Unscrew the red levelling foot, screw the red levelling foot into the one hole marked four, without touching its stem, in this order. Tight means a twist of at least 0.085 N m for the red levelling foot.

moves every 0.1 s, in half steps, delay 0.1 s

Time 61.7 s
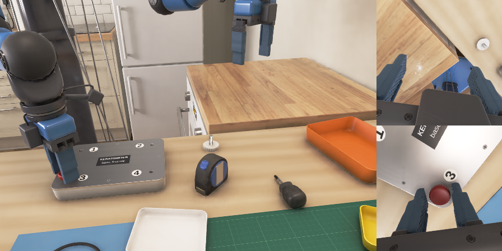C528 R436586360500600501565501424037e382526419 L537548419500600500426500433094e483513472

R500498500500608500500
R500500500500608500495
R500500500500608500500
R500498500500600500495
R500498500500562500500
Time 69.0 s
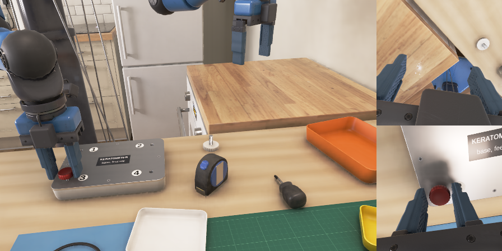C528 R436585360500600500600500497037e382526419 L537548419500600500426500433094e483513472

R500498500500608500500
R500500500500608500500
R500500502500608500500
R500498500500608500500
R498498500500608500500
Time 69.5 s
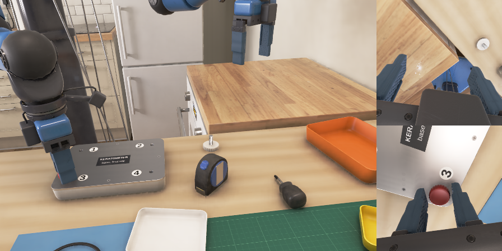C528 R436585360500600500548500412037e382526419 L537548419500600500426500433094e483513472

R498500500500608500495
R500500500500606500500
R500500500498600500495
R500500500498562500500
R500500502500520500495
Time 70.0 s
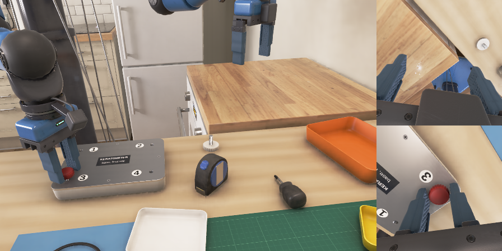C528 R436585360500600500450500413032e382526419 L537548419500600500426500433094e483513472

hold
R500498500500500500495
R500498500500498500495
hold
R500498500500500500495
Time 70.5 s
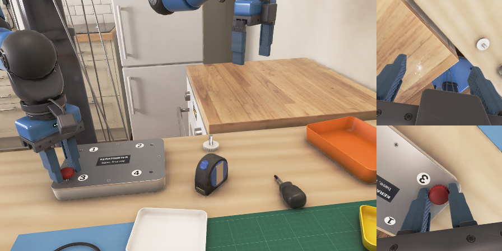C528 R436585360500600500443500418029e382526419 L537548418500600500426500433094e483513472

hold
R500498500500500500504
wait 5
R500498500500454500500
R500498500500408500500
R500498500500394500500
R500498500500392500500
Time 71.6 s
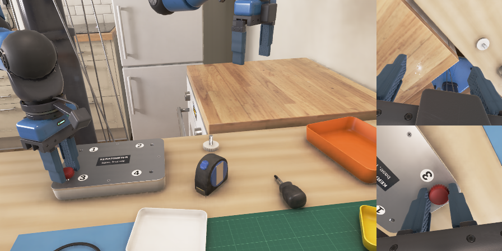C528 R436585360500600500474500403029e382526419 L537548419500600500426500433094e483513472

R500498500500392500500
R500498502500392500500
R500498502500392500500
R500498502500392500500
R500498502500392500500
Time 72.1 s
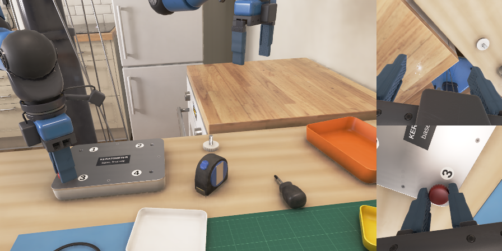C528 R436585360500600500571500429029e382526419 L537548418500600500426500433094e483513472

R500498502500392500500
R500498502500392500500
R500498502500392500500
R498498502500392500500
R498498502500392500500
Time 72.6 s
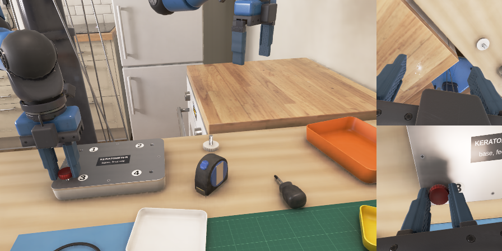C528 R436585360500600500597500526029e382526419 L537548418500600500426500433094e483513472

R498498502500392502500
R498496502500392502500
R498496502500392500500
R498496502500392500500
R498496500500392500500
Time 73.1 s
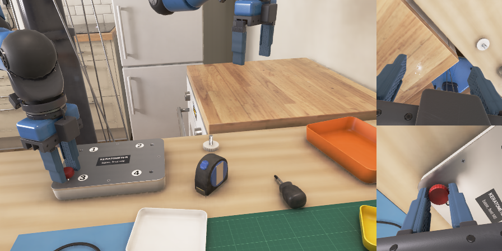C528 R436585360500600500526500597029e382526419 L537548418500600500426500433094e483513472

R498496500500392500500
R498496500500394500500
R498496500500392500500
R498496500500392500500
R498496500500392500500
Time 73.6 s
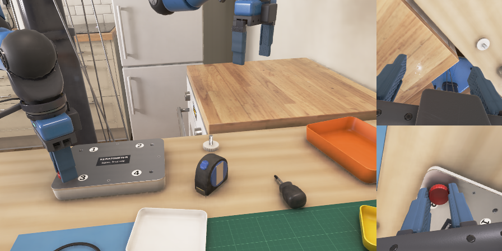C528 R436585360500600500429500571029e382526419 L537548419500600500426500433094e483513472

R498496500500392500500
R500496500498392500500
R500496500500392500500
R500496500500400500510
R500496500500438500508
